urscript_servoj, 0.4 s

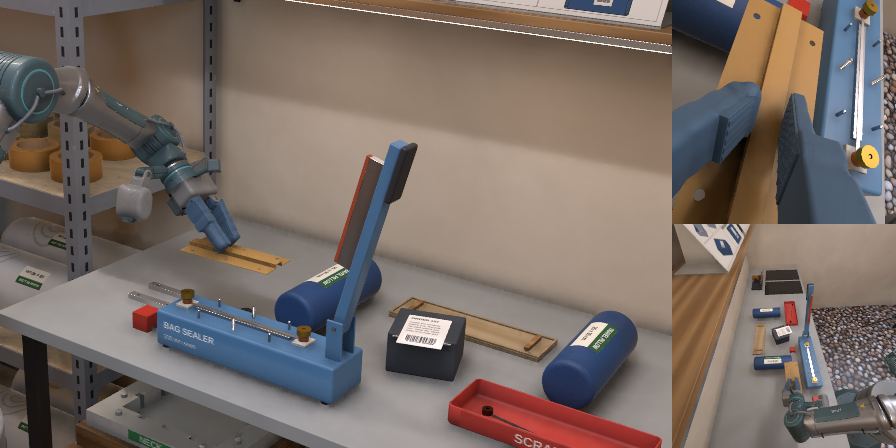R joints 12 37 85 -51 78 -73, 561 -305 147, -29 -72 -63, -96 23 18, 18. Torso joints 19. Base. Camera -1101 -1032 854, 90 28 -34, 31 -95 4
servoj([0.2084, 0.6371, 1.4809, -0.8944, 1.3547, -1.2664])
rq_move(204)
set_torso([0.019])
set_base([0.000, 0.000, 0.0000])

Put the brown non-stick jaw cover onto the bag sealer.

servoj([0.3396, 0.4548, 1.8010, -0.9711, 1.2017, -1.2138])
rq_move(255)
set_base([0.000, 0.000, -0.0002])
